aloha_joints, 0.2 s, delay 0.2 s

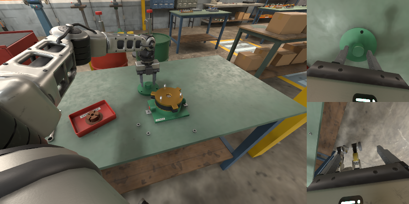R joints 118 58 -95 122 -67 98 -115, 341 -215 1067, 0 0 -100, 0 -100 0, 110. L joints 94 45 -108 59 -79 78 60, 553 382 892, 0 0 -100, 75 -66 0, 55. Torso joints 393. Base. Head 34 43. Camera 109 47 1271, 61 41 -68, 56 -83 0
[1.641, 0.791, -1.893, 1.023, -1.381, 1.367, 1.048, 0.50, 2.058, 1.014, -1.653, 2.130, -1.174, 1.714, -2.007, 1.00, 0.393, 0.000, 0.000, 0.000, 0.595, 0.750]

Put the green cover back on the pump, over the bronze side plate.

[1.613, 0.785, -1.893, 1.013, -1.385, 1.341, 1.044, 0.50, 2.058, 1.014, -1.653, 2.129, -1.174, 1.714, -2.007, 1.00, 0.393, 0.000, 0.000, 0.000, 0.594, 0.750]
